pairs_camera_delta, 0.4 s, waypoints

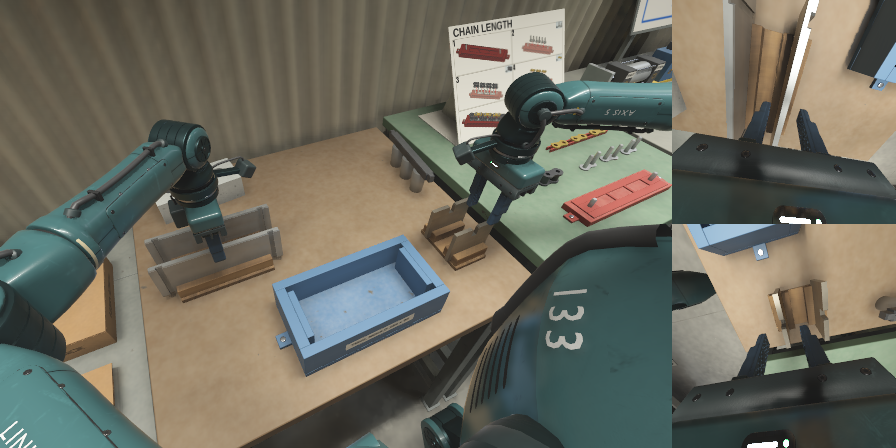R 272 -29 633, -2 69 72, -44 -66 61, 44. L -215 38 613, -2 69 72, 44 66 -62, 38. Base. Camera 572, 2 -69 -72

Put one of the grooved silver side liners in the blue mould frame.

R: position x=+0 y=+0 z=+0 | L: position x=+0 y=+9 z=+10 rotation rx=+0.1 ry=+0.1 rz=+0.2 grip=-13 | base forward=+0 left=+0 turn_left=+0.0
